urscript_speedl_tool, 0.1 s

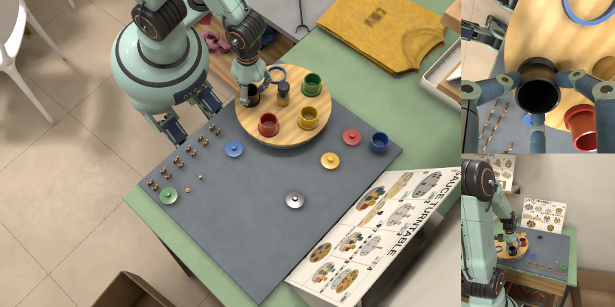R -16 1060 728, 1 100 -1, 69 -1 -72, 44, tips 0 -29 147, 26 15 146, -27 15 146. Base. Camera 1171, -6 89 45, 100 7 0

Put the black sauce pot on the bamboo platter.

speedl(in_tool([0.000, 0.000, 0.000, 0.00, 0.00, 0.00]), a=5)
rq_move(201)
set_thumb([0.000, -0.040, 0.020])
set_index([0.050, 0.040, 0.020])
set_middle([-0.050, 0.040, 0.020])
set_base([0.000, 0.000, 0.00])
